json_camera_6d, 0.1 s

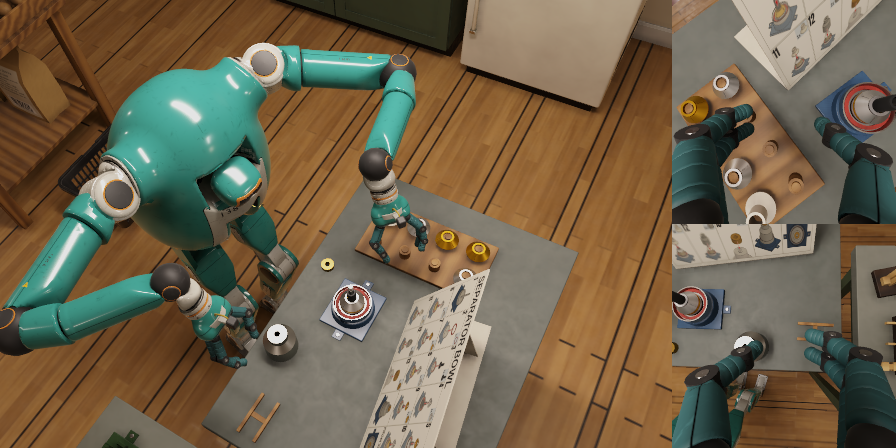R -188 254 1279, 50 63 60, -43 78 -46, 46, tips 0 -32 145, 12 31 146, -12 31 147. L 157 62 1451, 31 82 49, -92 38 -6, 68, tips 0 43 145, 12 -42 147, -12 -42 147. Base. Camera 1397, -7 -54 -84
{"right": {"position": [-0.188, 0.254, 1.279], "rotation": [0.751, 0.025, -0.660, -0.428, 0.779, -0.458], "gripper": 0.046, "thumb": [0.000, -0.032, 0.145], "index": [0.012, 0.031, 0.146], "middle": [-0.012, 0.031, 0.147]}, "left": {"position": [0.157, 0.062, 1.451], "rotation": [0.238, 0.428, -0.872, -0.922, 0.382, -0.064], "gripper": 0.068, "thumb": [0.000, 0.043, 0.145], "index": [0.012, -0.042, 0.147], "middle": [-0.012, -0.042, 0.147]}, "base": [0.000, 0.000, 0.000]}

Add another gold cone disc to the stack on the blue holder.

{"right": {"position": [-0.188, 0.254, 1.279], "rotation": [0.751, 0.025, -0.659, -0.428, 0.779, -0.458], "gripper": 0.046, "thumb": [0.000, -0.031, 0.146], "index": [0.012, 0.031, 0.146], "middle": [-0.012, 0.031, 0.147]}, "left": {"position": [0.201, 0.039, 1.472], "rotation": [0.235, 0.423, -0.875, -0.921, 0.385, -0.061], "gripper": 0.068, "thumb": [0.000, 0.042, 0.145], "index": [0.012, -0.042, 0.147], "middle": [-0.012, -0.042, 0.147]}, "base": [0.000, 0.000, 0.000]}
